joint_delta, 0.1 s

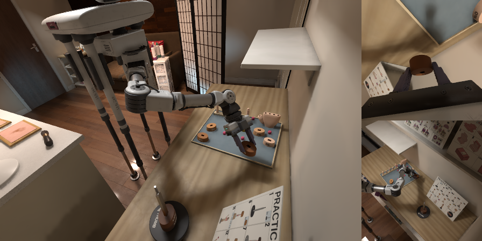R joints 44 93 -105 105 -132 72 -86, 858 7 133, 60 -22 -77, 37 93 1, 52. Torso joints 663. Base. Camera 1012 -512 680, -57 56 -60, 76 63 -14

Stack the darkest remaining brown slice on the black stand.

R557526529530542533504490 B500500500
